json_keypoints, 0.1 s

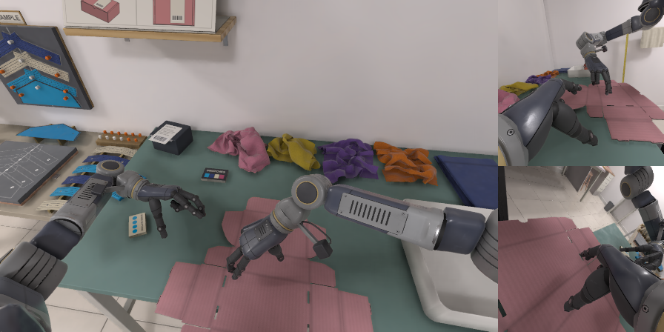R 394 31 852, 0 1 -100, -45 89 1, 96, tips 15 -12 123, 23 106 124, 6 106 125, -10 40 66, -21 39 59. L 461 238 881, -47 -58 -66, -33 81 -48, 96, tips 15 12 123, 24 -105 124, 7 -106 126, -10 -41 66, -21 -39 59. Base. Head 8 42. Camera 116 14 1419, 74 10 -67, 14 -99 0
{"right": {"points": [393.8, 30.1, 971.8, 419.7, -20.8, 851.4, 367.9, 83.0, 852.3], "thumb": [15.3, -12.1, 123.0], "index": [23.3, 105.8, 124.3], "middle": [6.1, 106.1, 125.3], "ring": [-9.5, 39.8, 65.8], "little": [-21.3, 39.0, 59.4]}, "left": {"points": [517.6, 307.9, 960.6, 442.1, 285.2, 853.2, 480.3, 190.9, 908.8], "thumb": [14.7, 12.2, 122.9], "index": [24.1, -105.5, 124.4], "middle": [6.6, -105.9, 125.5], "ring": [-9.6, -40.7, 66.1], "little": [-21.5, -38.7, 59.5]}, "base": [0.0, 0.0, 0.000], "head": [0.140, 0.732]}

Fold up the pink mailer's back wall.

{"right": {"points": [394.8, 29.8, 971.5, 420.4, -20.9, 851.0, 368.7, 82.9, 852.1], "thumb": [15.3, -12.3, 123.5], "index": [23.3, 105.8, 124.5], "middle": [6.0, 106.8, 125.1], "ring": [-9.6, 40.0, 65.8], "little": [-21.2, 39.1, 59.4]}, "left": {"points": [518.7, 307.1, 960.7, 443.0, 284.6, 853.3, 481.2, 190.2, 908.9], "thumb": [14.8, 12.7, 123.6], "index": [24.0, -105.6, 124.6], "middle": [6.5, -106.1, 125.5], "ring": [-9.6, -40.7, 66.2], "little": [-21.0, -38.8, 59.3]}, "base": [-45.2, 6.3, -0.004], "head": [0.139, 0.731]}
